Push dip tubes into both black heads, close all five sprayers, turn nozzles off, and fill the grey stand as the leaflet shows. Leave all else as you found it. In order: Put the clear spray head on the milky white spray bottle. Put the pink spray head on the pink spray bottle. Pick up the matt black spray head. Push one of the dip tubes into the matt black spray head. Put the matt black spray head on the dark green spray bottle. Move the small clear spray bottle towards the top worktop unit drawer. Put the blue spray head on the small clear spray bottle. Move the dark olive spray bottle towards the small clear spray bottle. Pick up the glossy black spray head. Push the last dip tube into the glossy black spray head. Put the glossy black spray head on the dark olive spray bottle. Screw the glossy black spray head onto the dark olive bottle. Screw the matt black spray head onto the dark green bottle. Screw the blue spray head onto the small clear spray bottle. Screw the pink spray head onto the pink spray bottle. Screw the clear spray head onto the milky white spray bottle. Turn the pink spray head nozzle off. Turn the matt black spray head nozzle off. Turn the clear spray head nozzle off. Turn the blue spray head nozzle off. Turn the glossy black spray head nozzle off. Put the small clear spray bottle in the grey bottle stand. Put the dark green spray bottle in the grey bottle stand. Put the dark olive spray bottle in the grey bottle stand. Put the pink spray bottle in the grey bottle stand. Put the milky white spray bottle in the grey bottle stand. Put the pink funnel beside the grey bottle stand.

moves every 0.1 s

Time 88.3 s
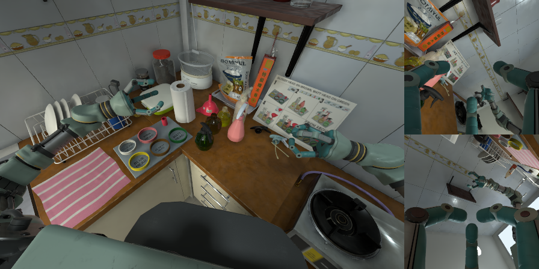C549 R571592332408500539461502408016t500484632i514508632m486508633e633595238 L456580372590488543489401497072t500544647i538478646m462478646e373592283 E511549

hold
B501501497
B502505488
B504511475
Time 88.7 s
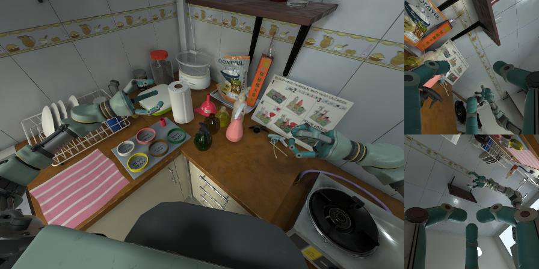C549 R570593332408500539461502408016t500484632i514508632m486508633e633595240 L456580372590489543489401497072t500544647i538478646m462478646e372592282 E511549

B506517462
B508522451
B510526441
B512528433
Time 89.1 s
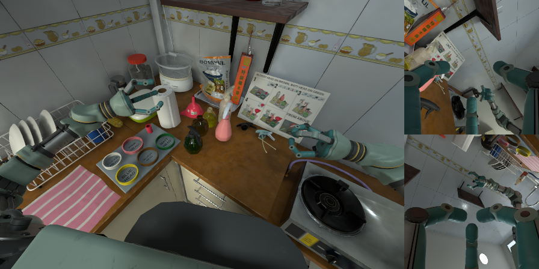C549 R571592332408500539461502408016t500484632i514508632m486508633e634595242 L456580372590488543488401497072t500544647i538478646m462478646e373592279 E511549

B513531427
B514532424
R500499499 B514532424
B514531426
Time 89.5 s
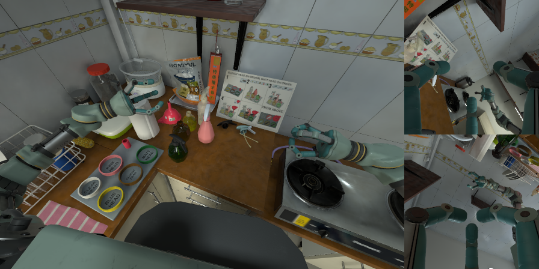C549 R571592332408500539461502408016t500484632i514508632m486508633e634595241 L456581372590488543488401497072t500544647i538478646m462478646e374592279 E511549

B513530430
B511527437
B509523446
B507519456
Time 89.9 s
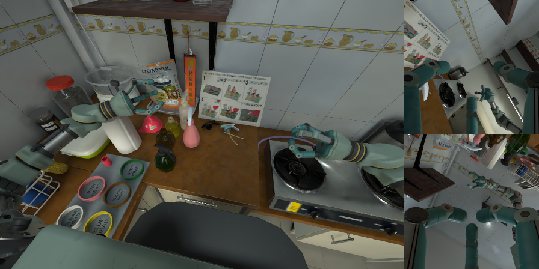C549 R571592332408501539461502408016t500484632i514508632m486508633e634595240 L456581372590488543488401497072t500544647i538478646m462478646e374592280 E511549

B505514468
B503508482
hold
hold
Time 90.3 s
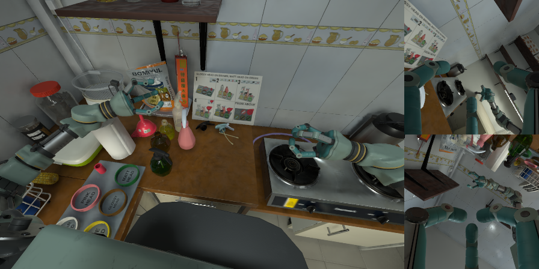C549 R571592331408500539461502408016t500484632i514508632m486508633e634595238 L456581372590488543488401497072t500544647i538478646m462478646e374592282 E511549

hold
hold
hold
hold
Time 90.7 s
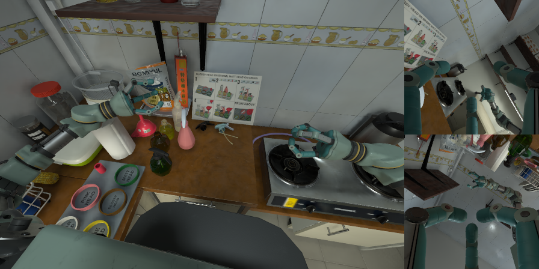C549 R570592332408500539461502408016t500484632i514508632m486508633e633595239 L456580372590488543489401497072t500544647i538478646m462478646e373592283 E511549

L499507504490500507500t500495500i496502500m504502500
L499514508481500514500
L497520511473499519500t500495500i496502500m504502500
L495522512471498521500t500496500i496502500m504502500
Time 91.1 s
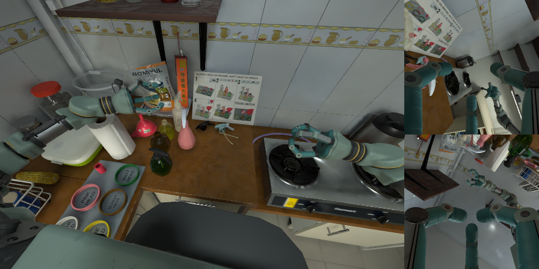C549 R571592332408500539461502408016t500484632i514508632m486508633e633595239 L456586375590511543503402519063t500539647i534480646m465480647e370582287 E511549

L494523512470496521500t500498500i498501500m502501500
L494523513471494522500t500493498i491505498m509505498
L495524514471492522500t500498500i497502500m503502500
L496523514471491523500t500493499i492505498m508505498
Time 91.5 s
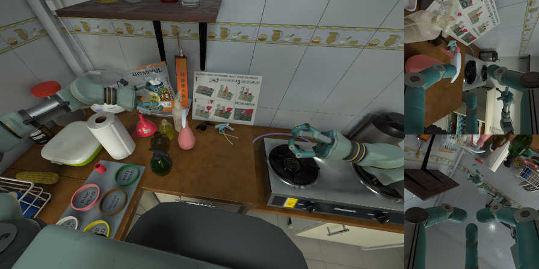C549 R571592332408500539461502408016t500484632i514508632m486508633e633595238 L454596380580546538524417550051t500534646i529483646m471483646e371569295 E511549

L497523515472490523500t500502501i502499501m498499501
L497523515473488524500i503498501
L498523515475487524500
L498523514476486525500
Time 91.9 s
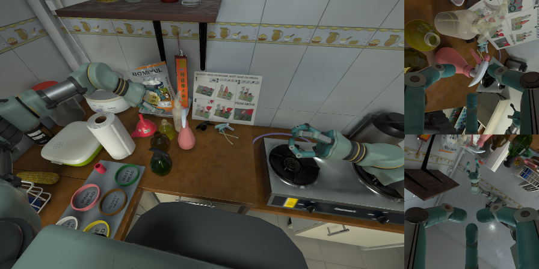C549 R570592332408500539461502408016t500484632i514508632m486508633e633595238 L453605385559576528534445576054t500535647i531482647m470483647e379563306 E511549

L498523514477485525500t500501500
L499524514478484526500
L499525514480483527500
L500525514481483527500
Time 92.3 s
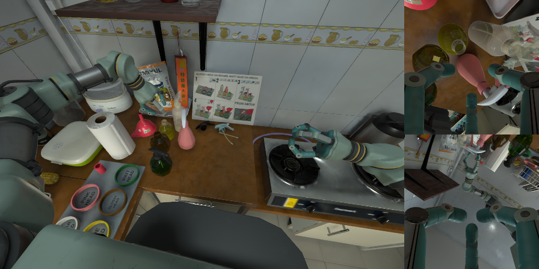C549 R570592332408500539461502408016t500484632i514508632m486508633e633595238 L452613389534593516531473591055t500536647i531482647m469482647e393557320 E511549

L499525514483483528500
L499523514485483527500
L499516509490488519500
L500507504
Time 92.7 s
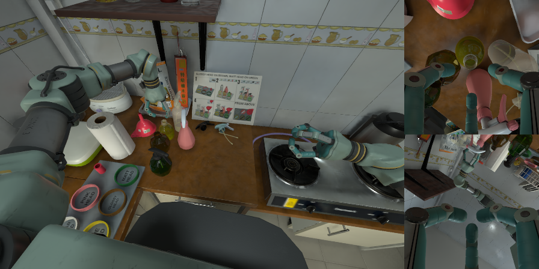C549 R570593331408500539461502408016t500484632i514508632m486508633e632595238 L450622393502600500516499599055t500536647i531482647m469482647e413554331 E511549

L499501499498498504500
hold
L499499498
hold
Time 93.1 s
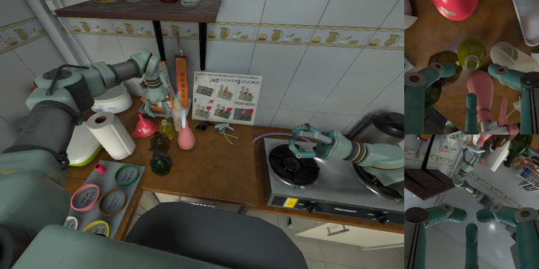C549 R570592331408500539461502408016t500484632i514508632m486508633e633595238 L450622393500600500515500599055t500536647i531482647m469482647e416554332 E511549

hold
L500513499
L500526499501500500500
L500534498
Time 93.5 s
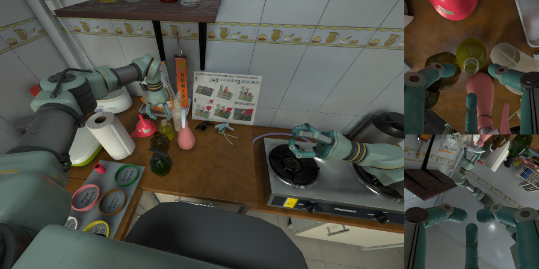C549 R570592331408500539461502408016t500484632i514508632m486508633e633595238 L450628394500600500515500599055t500536647i531482647m469482647e416556332 E511549

L500533499
L499527499
L499520499
L500512498
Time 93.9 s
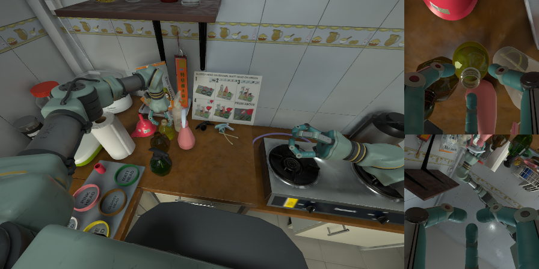C549 R570592331408500539461502408016t500484632i514508632m486508633e633595238 L450637394500600500515500599055t500536647i531482647m469482647e418562332 E511549

L500505498
hold
hold
Lt500496500i496502500m504502500
Lt500495500i496503500
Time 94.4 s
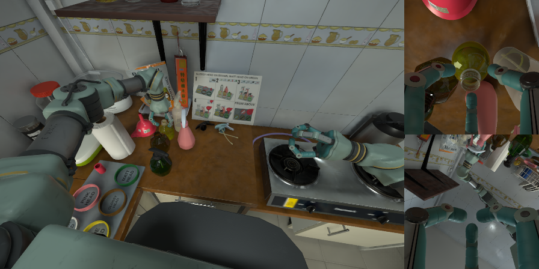C549 R570592331408500539461502408016t500484632i514508632m486508633e633595238 L451638394500600500515500599052t500534647i529483647m471483647e418563332 E511549

Lt500495500i496503500m504502500
Lt500495500i496503500m504502500
Lt500495500i496502500m504502500
Lt500495500i496502500m504503500
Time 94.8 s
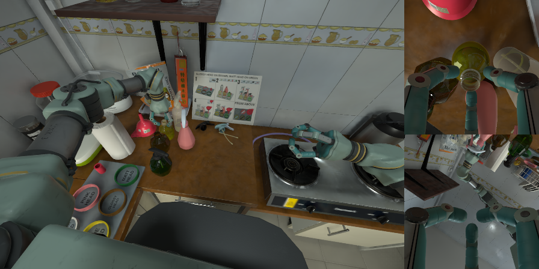C549 R570592331408500539461502408016t500484632i514508632m486508633e633595238 L450638394500600500515500599040t500527646i525486647m476486647e418563332 E511549

Lt500495500i496502500m504503500
Lt500495500i496502500m504503500
Lt500495500i496502500m504502500
Lt500495500i496502500m505502500
